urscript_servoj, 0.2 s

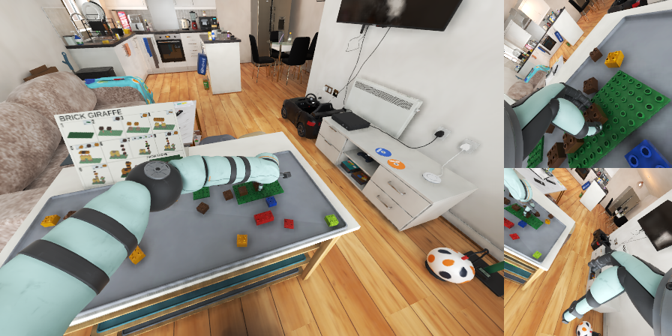R joints -65 82 111 122 139 -97 49, 308 -439 383, 0 0 -100, 100 0 0, 81, tips 13 -10 103, 18 89 104, 3 90 105. L joints 99 13 -99 55 84 -76 116, 641 -26 35, -2 -1 -100, -95 -31 3, 26, tips 13 -20 104, 18 -59 105, 3 -60 105. Torso joints 184. Base. Head 0 31. Camera 188 -3 552, 73 0 -68, 0 -100 0
servoj([-1.1394, 1.4267, 1.9325, 2.1313, 2.4189, -1.7005, 0.8555]) # right
rq_move(0) # right
set_thumb([0.013, -0.010, 0.103]) # right
set_index([0.018, 0.089, 0.104]) # right
set_middle([0.003, 0.090, 0.105]) # right
servoj([1.7250, 0.2297, -1.7212, 0.9518, 1.4660, -1.3260, 2.0215]) # left
rq_move(172) # left
set_thumb([0.013, -0.020, 0.104]) # left
set_index([0.018, -0.059, 0.105]) # left
set_middle([0.003, -0.060, 0.105]) # left
set_torso([0.184])
set_base([0.000, 0.000, 0.0000])
set_head([-0.0016, 0.5492])

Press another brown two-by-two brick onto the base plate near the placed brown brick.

servoj([1.7232, 0.2276, -1.7213, 0.9474, 1.4649, -1.3242, 2.0192]) # left
rq_move(222) # left
set_thumb([0.018, -0.057, 0.086]) # left
set_index([0.017, -0.034, 0.095]) # left
set_middle([0.004, -0.047, 0.100]) # left
set_base([0.000, 0.000, -0.0004])
